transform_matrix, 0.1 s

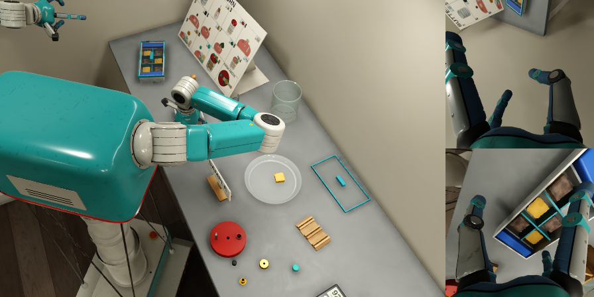R 321 -219 52, 0 2 -100, 49 -87 -1, 126, tips 0 -73 123, 95 0 110, 0 73 123, -91 0 113. L 489 259 330, 81 -12 -57, -58 -2 -82, 43, tips 0 28 123, 96 0 108, 0 -28 123, -93 0 111. Base. Camera -517 -553 1272, 54 14 -83, 25 -97 1
right matrix: 0.871 0.492 -0.002 0.321 0.492 -0.871 0.015 -0.219 0.006 -0.014 -1.000 0.052; gripper: 0.126; thumb: 0.000 -0.073 0.123; index: 0.095 0.000 0.110; middle: 0.000 0.073 0.123; ring: -0.091 0.000 0.113
left matrix: -0.087 -0.578 0.811 0.489 -0.992 -0.022 -0.122 0.259 0.088 -0.815 -0.572 0.330; gripper: 0.043; thumb: 0.000 0.028 0.123; index: 0.096 0.000 0.108; middle: 0.000 -0.028 0.123; ring: -0.093 0.000 0.111
base: 0.000 0.000 0.000

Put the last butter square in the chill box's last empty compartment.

right matrix: 0.871 0.492 -0.002 0.321 0.492 -0.871 0.015 -0.219 0.006 -0.014 -1.000 0.054; thumb: 0.000 -0.068 0.123; index: 0.096 0.000 0.108; middle: 0.000 0.069 0.123; ring: -0.095 0.000 0.109
left matrix: -0.087 -0.579 0.811 0.489 -0.992 -0.022 -0.123 0.259 0.089 -0.815 -0.572 0.330; middle: 0.000 -0.029 0.124; ring: -0.096 0.000 0.108
